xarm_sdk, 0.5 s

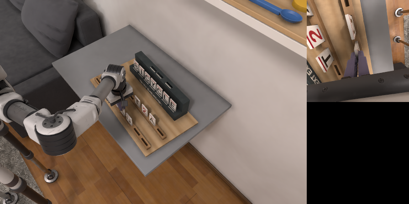R 644 -115 79, 0 0 -100, -100 -4 0, 5. Base. Camera 422 -733 987, 32 50 -81, 84 -54 0
arm.set_servo_cartesian([644.2, -114.6, 79.3, -180.0, -0.2, -87.5])
arm.set_gripper_position(37)
base.move(0.0, 0.0, 0.0)

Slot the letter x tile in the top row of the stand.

arm.set_servo_cartesian([660.0, -116.9, 143.2, -179.9, -0.2, -87.5])
arm.set_gripper_position(0)
base.move(0.1, -0.1, 0.0)
